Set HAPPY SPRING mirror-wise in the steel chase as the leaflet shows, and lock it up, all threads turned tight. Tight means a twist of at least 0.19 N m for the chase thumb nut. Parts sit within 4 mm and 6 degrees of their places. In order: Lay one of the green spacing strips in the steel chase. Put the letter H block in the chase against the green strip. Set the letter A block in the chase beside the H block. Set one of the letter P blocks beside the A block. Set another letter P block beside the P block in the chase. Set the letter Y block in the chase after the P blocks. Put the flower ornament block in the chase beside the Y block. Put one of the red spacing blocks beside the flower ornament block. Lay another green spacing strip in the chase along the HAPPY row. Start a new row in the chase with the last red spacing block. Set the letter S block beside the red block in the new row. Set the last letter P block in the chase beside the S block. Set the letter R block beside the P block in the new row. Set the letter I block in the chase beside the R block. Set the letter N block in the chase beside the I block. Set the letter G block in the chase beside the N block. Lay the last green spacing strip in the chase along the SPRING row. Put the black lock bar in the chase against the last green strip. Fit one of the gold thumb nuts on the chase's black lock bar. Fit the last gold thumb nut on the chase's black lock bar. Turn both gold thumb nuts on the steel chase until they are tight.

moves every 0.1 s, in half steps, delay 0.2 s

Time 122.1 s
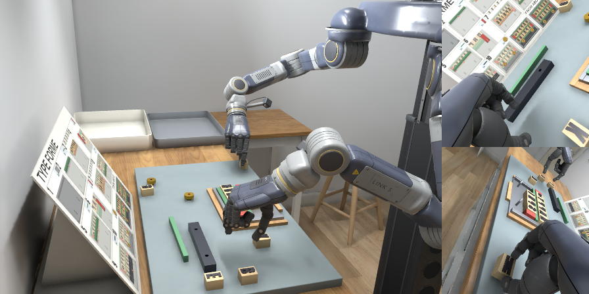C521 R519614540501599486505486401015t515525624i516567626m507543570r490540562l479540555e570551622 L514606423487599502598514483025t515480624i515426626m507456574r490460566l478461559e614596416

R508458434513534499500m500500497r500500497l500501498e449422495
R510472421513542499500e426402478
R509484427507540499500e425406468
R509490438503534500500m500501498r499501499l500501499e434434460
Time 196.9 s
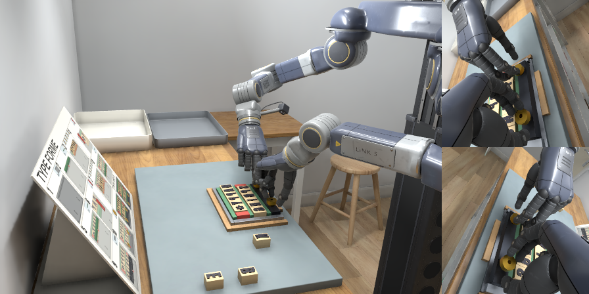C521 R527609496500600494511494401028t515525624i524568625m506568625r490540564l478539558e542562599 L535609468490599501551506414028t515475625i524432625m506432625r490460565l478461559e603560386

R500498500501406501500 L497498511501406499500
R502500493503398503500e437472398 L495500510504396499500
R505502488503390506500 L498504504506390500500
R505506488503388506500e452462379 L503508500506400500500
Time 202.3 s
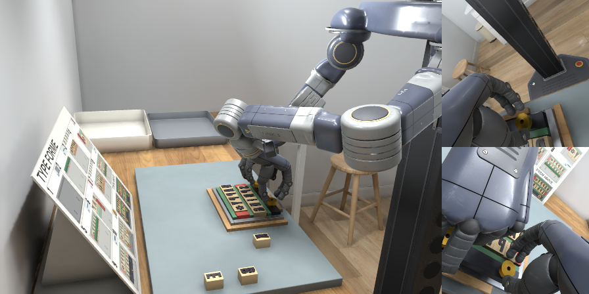C521 R528609494493600498404493474025t514527624i524565625m506567625r490543556l478542551e557594571 L534609470499600504419502442027t516474625i524434625m506433625r490458556l478459551e564549407

R502500511499400499500r500500504l500499504 L506498495506400503500i499499500m500499500l500501503e604522439
R499498514499408499500r500500504 L503500500504408504500r500500502l500500502e589510455
R497498511499416499500i500501500r500500502l500500502 L503500500503416503500r500500502
R498498504499424499500r500500502 L504500502501422501500r500500502l501500502
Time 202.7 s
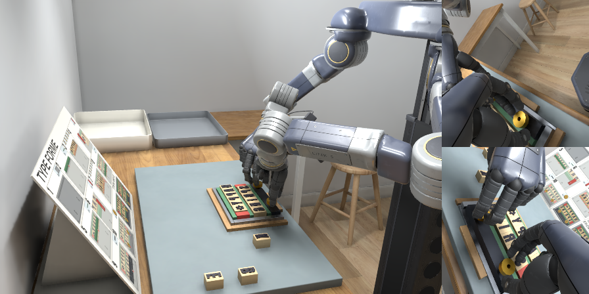C521 R528609495496600496446494416026t515526624i524567625m506568625r490541562l478540556e554581593 L535609468493600507485506401028t516475625i524433625m506432625r490460561l478461556e587556391

R499498501497426500500r500500502l501500502 L504500502500426500500r500500502
R499498499497426500500 L504498502500428500500r500500502l500500502
R499498499499428499500r500499501 L503498503501428499500r500500502l500500502
R501498499499426499500r500499501 L501498504501428499500
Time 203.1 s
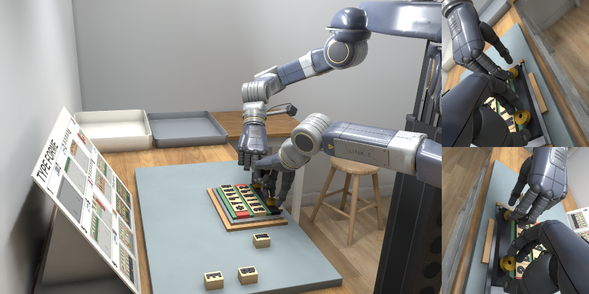C521 R527609496499600494501494400027t515526624i524568625m506568625r490541565l478540558e545564601 L535609468489599502542506410028t516475625i523432625m506432625r490460564l479461558e600556385

R501498499499420499500 L500500506501420499500r500500501
R501498499500410500500 L497498508501410499500
R502500496503402503500e438474408 L495498510504400499500
R503502492504394504500 L497502508506392500500
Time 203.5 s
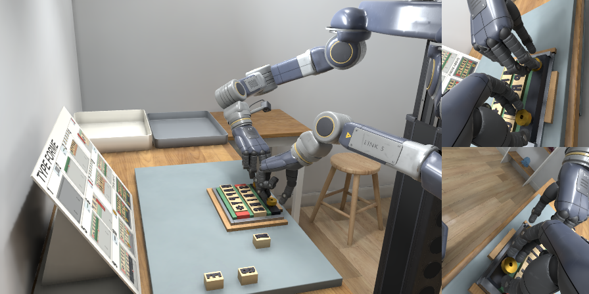C521 R527609496504600494556493418027t515526624i524568625m506568625r490540566l479540559e537562592 L535609469491600498585506448028t516475625i523432625m506432625r490460566l479461560e604567389

R505504488504388507500e447462378 L500506503506394500500
R505508490501386507500e461462382 L504510499504412499500
R504510496500394506500e476468395 L506514497503436500500
R504510499501412504500e488478422 L506512500500466500500
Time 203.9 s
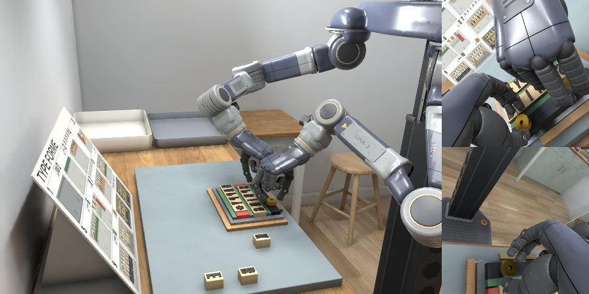C521 R528610494503600499599497484027t515526624i524568625m506568625r490540566l479540559e525555570 L534609470493600498597507521028t516475625i523432625m506432625r490460566l479461560e598588409

R503506500501438501500e492476440 L504508502
R501502501500468500500
hold
hold
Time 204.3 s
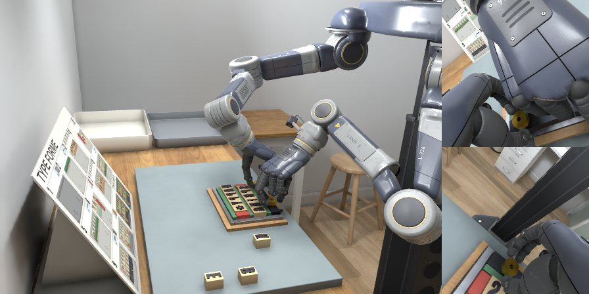C521 R528611494501600500591499541027t515526624i524568625m506568625r490540566l479540559e521549552 L535611470494600497590507542028t516475625i523432625m506432625r490460566l479461560e595593418

R501500501 L501500501
Rt500499500
hold
L501500501
Rt501499500
hold
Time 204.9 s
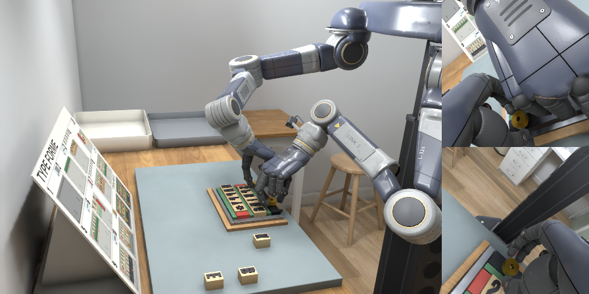C521 R528611494501600500591499542027t515526624i524568625m506568625r490540566l479540559e521549551 L535612470494600497591507542028t516475625i523432625m506432625r490460566l479461560e595592418

hold
Rm500499500 L501500499t499498499
R501500501500502500500t500504500i500496500m500495500 Lt499494499i500504500m500505500
R501500501500504500500 Lt500495500
R503500500500508500500t500504500i500496500m500495500 L501500501500502500500i500504500
R503500500500518500500t500504500i500496500m501500500 L501498501500504500500t500502500m500505500
R501500501500542500500t500499500i500496500e503508533 L501498501500508500500i500499500m500505500
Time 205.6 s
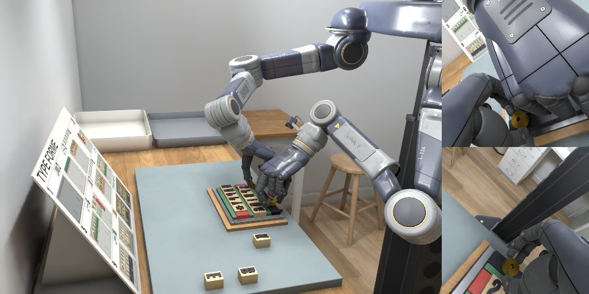C521 R528611494501600500591499541022t515528624i524565625m506564625r490540566l479540559e521549552 L535612470494600497591507542022t515471624i523435625m506435625r490460566l479461560e595592418

R501500501500568500500t501502499i500499500m500498499 L501500501500518500500t500495499i500502500m500501500
R501502501500588497500t502509498i499497499m499493498r500500499l500500499e514526579 L501500501500542500500t501488498i499505499m500503498r500500498l500500498e522478450
R500502503499602493500t502515496i499494498m499491497r500500497l500500497 L503500500500568500500t501489498r500500497l501500497
R500500503496610493500t502515496i499493498e538534608 L503498500500590500500t501492498i500503499e540432402
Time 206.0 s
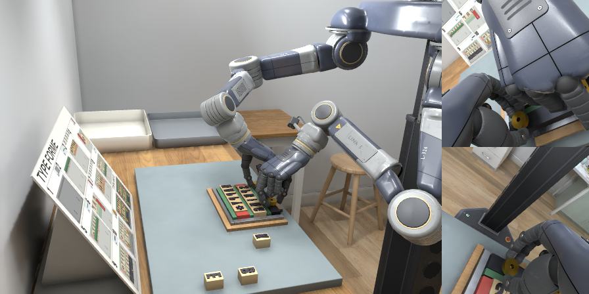C521 R528611494501600500598499519021t514528624i524563626m507565626r490540566l479540559e522551559 L534612470494600497593507537022t515473624i524435625m506438626r490460566l479461560e597592416

R500500503495608494500t502515496i499492498m500492497r500500497 L503500500501600499500t501491497i500504498m500504498r500500497l501499497
R503498503496596496500r500500497l501501498e550524595 L503500500503596500500t501489497i499505498m500505498r500500497
R503498503499584499500l501501498 L503500500503586500500t501488496i499506498m500506497l500500498
R503500503500578500500i498493497r500500497l501501498 L503498500501578499500t501486496i499508498m499508497r500500497l500500498
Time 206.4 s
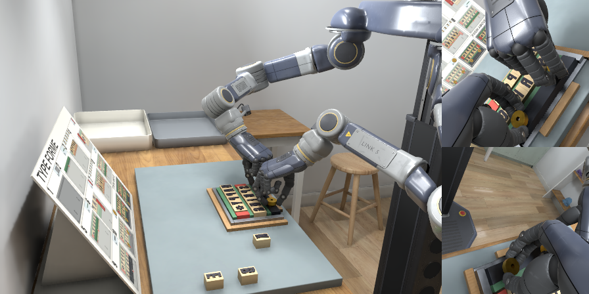C521 R528612494504600497583495445017t515531624i524563625m506563625r490540563l478540556e529558581 L535612470494600500598506483019t515470624i524436625m506437625r490460563l479461557e604578397

R503500503500574500500e537502553 L501498501501574499500t501485496l500500498
R503500503500572500500i498492497r500501497l500500498 L501498501503572500500t501486496r500499497l500499498
R504500502500572500500e540526529 L500498500503572500500l500499498e466482507
R504500502500576500500 L499498501500576500500i498508498r500499498l500499498e468532524
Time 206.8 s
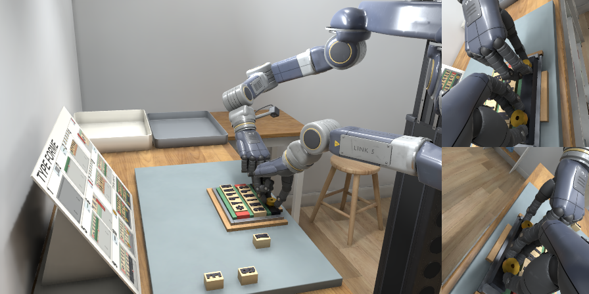C521 R528612494502600494534494406017t515531624i524563625m506563625r490540560l479541554e538560596 L535612470496600504569505427017t515468624i524436625m506437625r490460560l479460554e599555385

R503500500500580500500t501514496r500501498l500501498e545562502 L500498503500580500500
R504500499500582500500 L503498503501584499500
R503500500500588500500 L503498503500588500500r499499499l500499499
R501500499500594500500m500491496r500502499 L501498504499592501500
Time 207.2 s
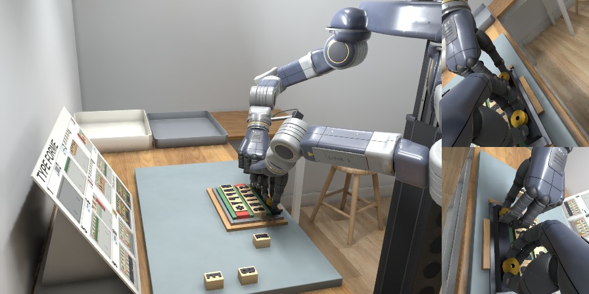C521 R528612495499600494479494402017t515531624i524563625m506563626r490541558l479541552e547568600 L534612469499600506520506402017t516468624i524436625m505437625r490459557l478459552e591556389

R501498499501600501500 L503498503497600503500e405476564
R501498499501604501500 L503498503494608503500e403460574
R501500499501588501500 L503498503494610505500t499485495r500499500e411456580
R503500500501564501500t503516495i499494498m500493497 L504498502497606506500
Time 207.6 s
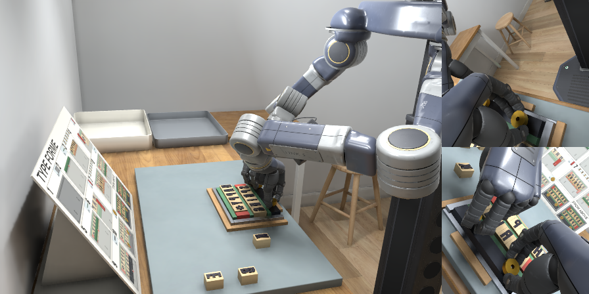C521 R528612494495600496417493445017t513530624i524562625m506562625r490543556l478542551e557588586 L534612470503600504446505416017t516469624i523437625m505438625r490458556l478458551e574555400

R503500503501536501500 L504498502497588503500e448474565
L504498502499564501500
R503500503503502500500 L503498500499534501500t499484495m501505498
hold
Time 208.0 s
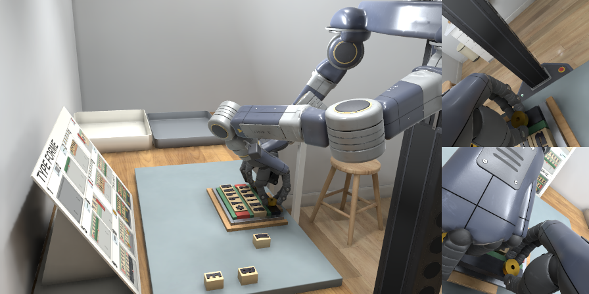C521 R528612494493600498401493489017t512530624i524561625m506562625r490543556l478542551e559596569 L534612470502600501405502470017t515470624i523437625m505438625r490457556l478458551e558547415

L503498500499502501500
hold
R501498501t503512497i498495499m499494498 Lt500488496i499505498m500504498
R501494501t501504499i499498499m500498499 L503494500t500496499i500502499m500502499
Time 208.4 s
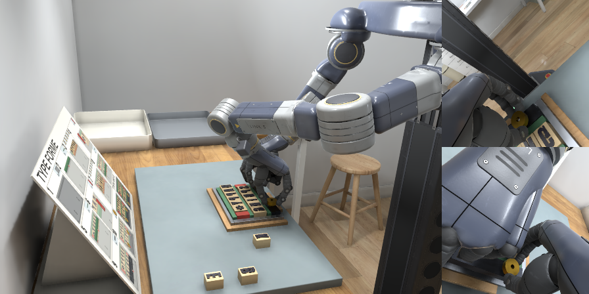C521 R528612494493600499401493491017t513530624i524562625m507562625r490543556l478542551e559596568 L534612470502600500400502492017t515470624i523437625m506438625r490457556l478458551e556547418

R501490501t500499500i500501500m500501500 L503490500499496501500t500501500i500499500m500499500
R501486501t499498500i501502500m501502500 L503486500501474501500t500502500i500498500m500498500
R503486500500496500500t499498500i500503500m500504500 L501484499504446502500t500503500i500497500m500497500e526506457
R504492499500474500500t500498500i500503500 L503490497507418502500i500497500m500497500e549512432
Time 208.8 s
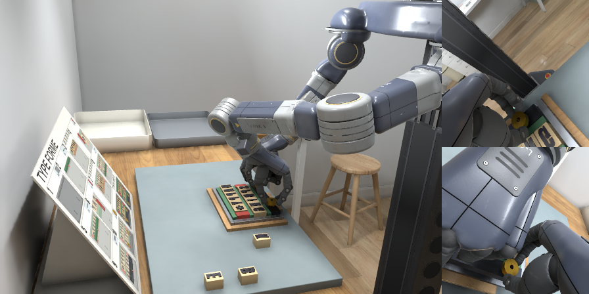C521 R528611494493600499401493491019t514529624i524563625m506563626r490543556l478542551e559596568 L534612470502600500400502491019t515471624i524437625m506437625r490457556l478458551e557546418

R503496500500446500500m500504500r500499502l500499501e500482562 L503496494510398502500m500497500r500501502l500502503e574526415
R501496501500420500500t501499500i500502500r500498506l501498506 L505498490511390501500m500498500r500502506l500501503
R501498504500402500500t501499500r500498504l500499504e490442611 L506498489511390501500r500501505l501502506e609534418
R502500509500400500500i499501500r500497504l500499503 L506498492508398503500r500501503l501500504e604522433
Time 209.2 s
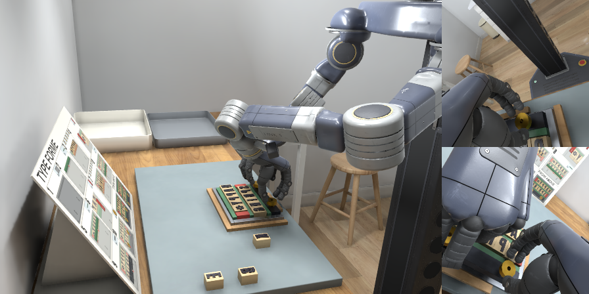C521 R528609494493600498404493471025t513526624i524566625m507567626r490543556l478541551e558594574 L534609470499600505421502438026t514474624i524433625m506434625r490457556l478458551e567549404

R501500513499406499500r500498504l500500502 L506498497506408503500m500499500r500500502l500500503e592512449
R498500513499412499500t501500500 L504498502503414503500r500500502l500500502
R497498508499420499500e460422536 L501500501501420501500r500500502
R497496503499424499500r500500502l500500502e460442509 L503500500500424500500r500500502e544490480
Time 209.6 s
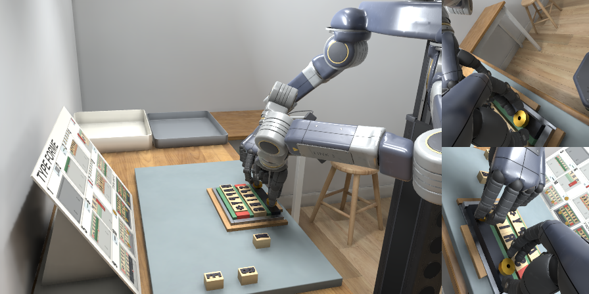C521 R528609495496600495447494415027t514526624i524568625m507568626r490540562l478540556e553579596 L535609468492599507487506401027t514474624i524432625m506432625r490459562l478460557e589554389

R499496499499424499500 L504500502500424500500r500500502l501500501e540518494
R500498497499426499500r500501501 L504498504500426500500r500500502
R500498497499426499500r500501501l501499502 L503498503501426499500e526558517
R500498500499422499500 L501500504501424499500r500501501l500501501
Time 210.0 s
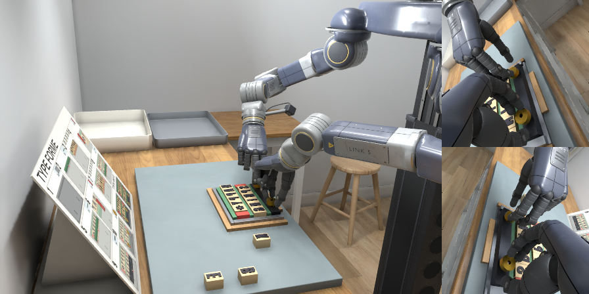C521 R527609497500600494496494400028t515526624i523568625m507569626r490539565l478540558e545565600 L535609468490599502538506408027t514474624i524432625m506432625r490459564l478460558e600555384

R500498500500414500500 L497500508501414499500
R501500499501404501500 L494498511504404499500
R503502492501396504500e437468398 L495500507506394500500
R506504486503390506500e442460382 L500504503504390499500e455586608
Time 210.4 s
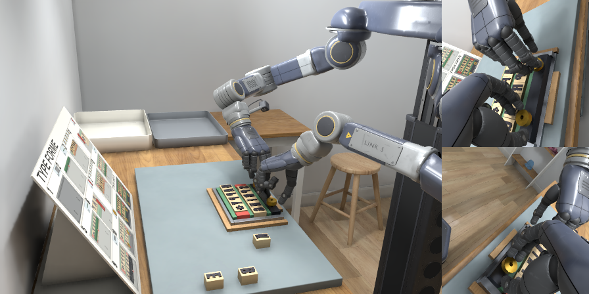C521 R527609496504600495559493420028t515526624i523568625m507569626r491540566l479539560e535562589 L535609469491600497586506450027t514474624i524432625m506432625r490460566l479461559e604571392

R506506489502388509500e455462379 L504508502504404499500
R503510494501390507500e472466391 L506514500503428500500
R501510499501406504500e485474411 L504514499500458500500
R503506500500428503500e491474436 L504510499
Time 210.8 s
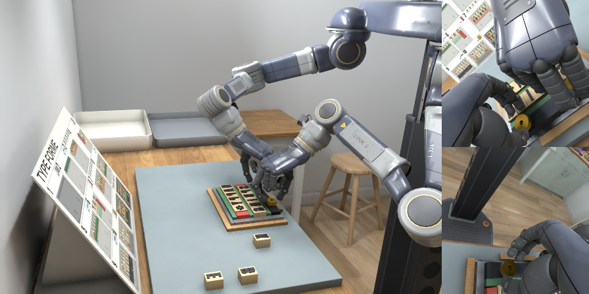C521 R528610494503600499599497488028t515526624i523568625m507569626r491540566l479539560e523555565 L534610470494600498597507524027t514474624i524432625m506432625r490460566l478461560e597590413

R503504500501460501500
R501500501500486500500
R501500501 L501500501500500500500
hold
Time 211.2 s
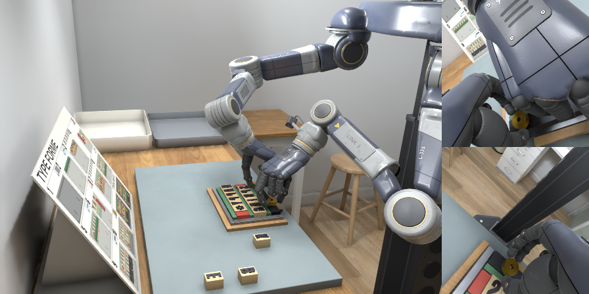C521 R528612494501600501591499541027t515526624i523568625m507569626r491540566l479539560e521549551 L535612470494600497591507542027t514474624i524432625m506432625r490460566l478461560e595592418

Rt500503500i500498500m499496499 Lt501497500i500502500m500502500
R503500500500502500500t500504500i500496500m499494499 Lt501495500i500504500m500504500
R503500500500504500500m500495500
R501500501500508500500t500504500i500496500m500496500 L501500501500502500500t500501500i500504500m500504500
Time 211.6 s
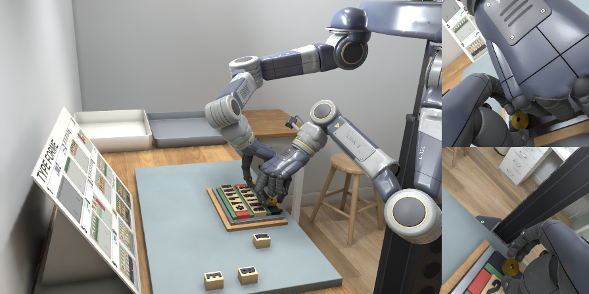C521 R528612494501600500591499542027t515526624i523567625m507568625r491540566l479539560e521549551 L534612470494600497590507542026t515474624i524433625m506432625r490460566l478461560e595592418

R501500501500516500500t499500500i500496500m500501500 L501500501500504500500t500501500i500504500m500504500
R501500501500540500500t500502499i500499500m500499499e501506528 L501500501500508500500i500499500m500504500
R501502501500564500500t501509498i499498499m500495498r500500498l500501498 L503500500500516500500t500496500i499501500m500501500
R500502503500586497500t502515496i499495498m500492497r500500497l500500497e513524577 L503500500500540500500t501489498i499504499m500503499r500500498l501500498
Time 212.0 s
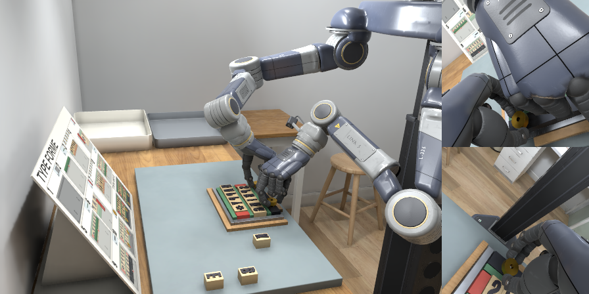C521 R528611494501600500593499536021t515528625i524564625m506564626r491540566l479539560e521550553 L534612470494600497591507541021t515473625i524436625m506437625r490460566l478461560e596592418

R500500503499602493500t502515496i499493498m500491497 L501498501500566500500t501486496i499507498m500504497r500500497e532462425
R500500503496610493500t502515496i499493498r500500497l501500497 L503498500500586500500t501488497l501499497
R503500503496610493500r500500497e550536609 L503500500501600499500t501488497i499508498m500506498r500500497
R503498503496598496500l501501498 L503498500501598499500t501486496i499508498r500500497l501500497
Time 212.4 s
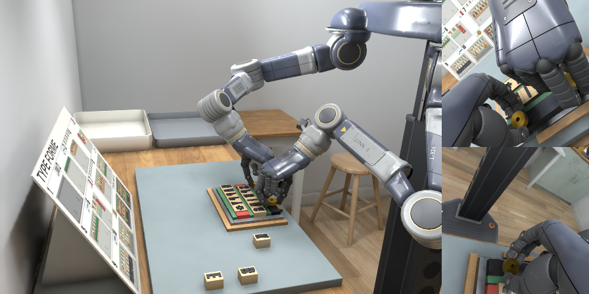C521 R528612494502600500599498486018t514531624i524563625m506564625r491540564l479539558e524554568 L534612470494600498598507520019t515471625i523436626m506438625r490460565l479461559e600588409

R503500503499584499500r499500497l500500498 L503498500503586500500t501485496i499509498m500508498l500500498
R503500503500578500500e542508564 L503500500503578500500t502483495i499511497m500509497r500500497l500500498
R501500501500576500500r500500497l500500498 L503500500501574499500l500500498
R503500500500572500500 L500498500501572499500t502484495r500499497l500499498
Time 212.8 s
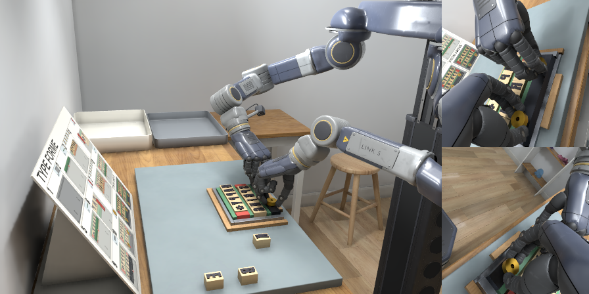C521 R528612494504600495555493417017t514531624i524563625m507564625r491540560l479540555e535561589 L535612470495600503583506445018t515470624i524437626m506438625r490460561l479461555e604568389

R504500502499570501500e542530529 L500500500501572499500l500499498
R504500502500574500500r500501499l500501499e549550518 L500500500500576500500
R504500502500580500500 L501498501500580500500r500499498l500499498
R504502499500584500500 L501498501501584499500
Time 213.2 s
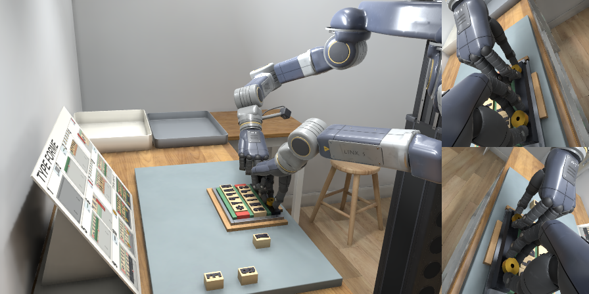C521 R528612495500600493503493400017t514531624i524563625m507564625r491540558l479540553e543563599 L534612470498600505543506410017t515469624i525437626m506438625r490459558l478460553e596552385

R504500499500590500500t503513496m499490496r499501499l500501499 L501498501500590500500
R501500499500596500500 L503498503499596501500t501489497i498508498m500506498r500498499e411492556
R500500497501602501500 L503498503496602501500
R500498497501604501500t503515496m500492497r500502499 L501498501494608503500e405470577
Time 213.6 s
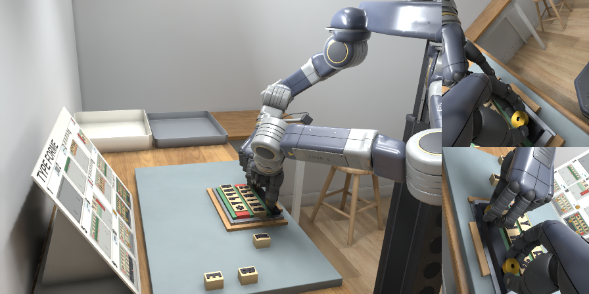C521 R528612494497600494443493418017t514531624i524563625m506564625r490541557l479541552e554579595 L534612470501600506481506402017t515469624i525437626m506438625r490459556l478459551e583555393

R501500499501588501500 L503500500496610504500m500505498
R503500500501564501500 L503500500497606506500r499500500e431470579
R503500500503536500500 L503498500498586504500
L503498500499562501500
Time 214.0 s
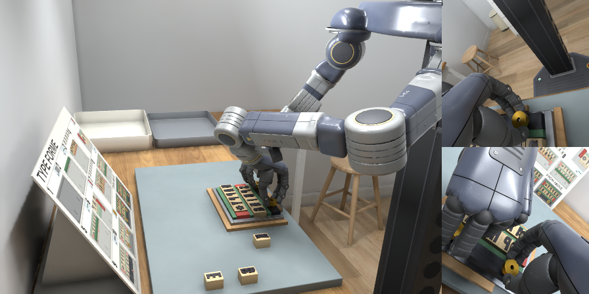C521 R528612494494600497403493476017t514530624i524562625m506562625r490543556l478541551e560595573 L534612470502600502416503446018t515471625i524437626m506439625r490457556l478459551e564550408

L501498499500534500500
R501500501
hold
hold
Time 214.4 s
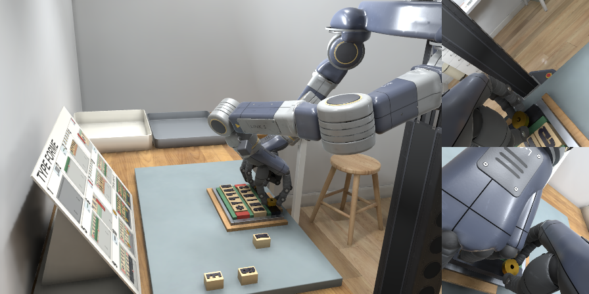C521 R528612494493600499401493492017t514530624i524562625m506562625r490543556l478541551e560597567 L534612470502600500400502491018t516471625i524437626m506439625r490457556l478459551e557547418

R501496501t501508498i499497499m500496498 L503494500499500501500t500493498i499504499m500502499
R503490500t499500500i500499500m500499500 L501490499499496501500t501500500i500501500m500501500
R503488500t500498500i500501500m500501500 L501486499501474501500t500501500i500498500m500499500e509498481
R503486500499496501500t500497500i500503500m500503500 L501484499504446502500t500503500i500497500m500498500e526504457
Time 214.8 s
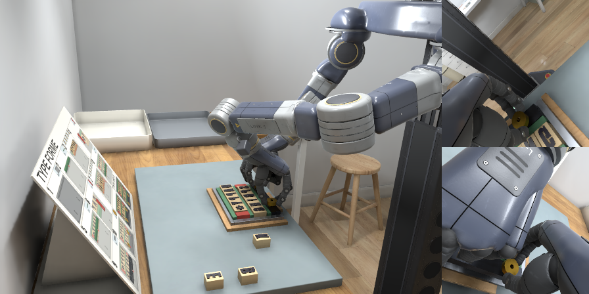C521 R528612494494600499401494491018t515530624i524563625m506562625r490543556l478541551e560596567 L534612470501600500400501492018t516471625i524437626m506439625r490457556l478459551e557547418

R503490500500474500500t500497500i500504500m500504500 L503490497508416500500t500504500i500496500m500497500e550514430
R501494501500448500500m500505500r500498502l500499501e498484558 L504496496511396501500i500495500m500495500r500501502l500501501e575528413
R501496501500422500500m500503500r500499504l500499503 L506496492511388501500t500501500i500497500r501503503l501502505
R503498503500402500500i500501500r500497504l501497504e490444611 L508496488510388502500i499499499r500502506l500501504e613536414
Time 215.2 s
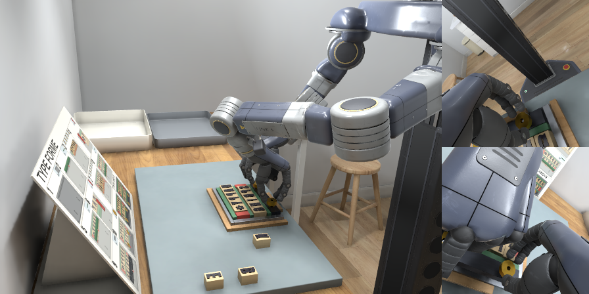C521 R528609494493600499402493483024t515527624i524566625m506565625r490543556l478541551e559596569 L534610470500600503411502455024t515474625i524434626m506436626r490457556l478459551e563548409

R501500507500400500500r500499506l501499505 L506498492508394503500r500501504e610522431
R499500514499404499500r500500504 L504498499506400503500l501501504e596512448
R498500513499412499500r500500504l500500503 L503498503503408503500r500500502l501501504
R497498506499422499500 L503500503501418501500r500500502l501501504
